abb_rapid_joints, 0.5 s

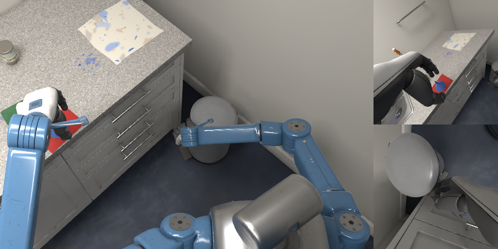R joints 66 0 -99 85 -148 75 72, 731 226 435, 89 31 -35, -28 -24 -93, 0, tips 47 111 134, 41 156 172, 7 57 91, -14 53 83, -31 53 77. L joints 55 129 -17 114 117 -78 29, 380 598 1096, 11 -7 -99, -94 -34 -8, 70, tips 22 -21 176, 34 -112 178, 9 -112 178, -14 -57 94, -31 -55 85. Torso joints 25. Camera -135 283 2102, 45 -4 -89, -2 -100 4
T_ROB_R: MoveAbsJ [65.9,0.5,-98.8,84.8,-147.6,74.7,72.0], vmax, fine, tool0;
T_ROB_R: g_MoveTo 0.0;
T_ROB_R: Set_thumb [46.6,110.9,134.3];
T_ROB_R: Set_index [41.0,156.2,172.3];
T_ROB_R: Set_middle [7.4,56.7,90.9];
T_ROB_R: Set_ring [-13.8,53.2,83.3];
T_ROB_R: Set_little [-31.3,53.1,77.3];
T_ROB_L: MoveAbsJ [55.3,129.3,-17.3,113.8,117.0,-77.5,28.5], vmax, fine, tool0;
T_ROB_L: g_MoveTo 70.0;
T_ROB_L: Set_thumb [21.7,-20.9,176.3];
T_ROB_L: Set_index [33.7,-112.0,178.2];
T_ROB_L: Set_middle [8.6,-112.4,177.8];
T_ROB_L: Set_ring [-14.1,-57.2,93.9];
T_ROB_L: Set_little [-30.7,-55.0,84.6];
Set_torso [24.9];

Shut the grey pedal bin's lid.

T_ROB_R: MoveAbsJ [63.2,0.9,-101.2,84.6,-152.9,71.4,73.4], vmax, fine, tool0;
T_ROB_R: Set_thumb [46.5,111.0,134.2];
T_ROB_R: Set_index [41.3,156.1,172.4];
T_ROB_R: Set_middle [7.4,56.7,90.8];
T_ROB_R: Set_ring [-13.8,53.2,83.2];
T_ROB_R: Set_little [-31.2,53.1,77.2];
T_ROB_L: Set_thumb [21.7,-21.0,176.4];
T_ROB_L: Set_index [33.7,-112.1,178.2];
T_ROB_L: Set_ring [-14.2,-57.3,93.8];
T_ROB_L: Set_little [-30.4,-55.0,84.8];
